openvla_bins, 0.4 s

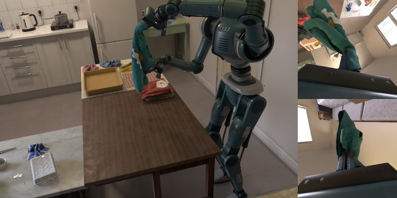R -19 -156 1481, -59 42 -69, 79 49 -37, 3. L -37 -329 1208, -66 23 71, -74 -33 -58, 3. Base. Camera 1656, -9 -87 -48

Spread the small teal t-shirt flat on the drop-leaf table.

122 99 131 166 116 129 4 131 146 106 125 137 135 4 128 128 128
